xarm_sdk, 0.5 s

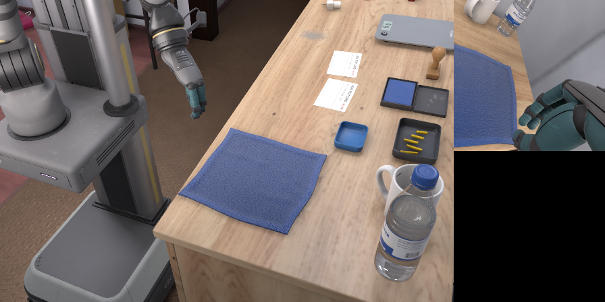R 55 438 922, 1 2 -100, 68 73 2, 10, tips 14 31 102, 17 50 104, 4 57 104. Camera 641 787 1411, -67 -33 -66, -40 92 -5
arm.set_servo_cartesian([55.2, 438.3, 921.5, 178.8, -0.3, 136.8])
arm.set_gripper_position(102)
arm.move_thumb(13.9, 31.3, 101.8)
arm.move_index(17.1, 50.4, 103.5)
arm.move_middle(3.5, 56.7, 104.3)

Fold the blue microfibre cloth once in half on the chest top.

arm.set_servo_cartesian([108.5, 456.8, 885.0, 178.2, -0.2, 159.8])
arm.set_gripper_position(290)
arm.move_thumb(12.9, 19.3, 104.8)
arm.move_index(17.4, 59.1, 105.1)
arm.move_middle(3.5, 59.5, 104.7)
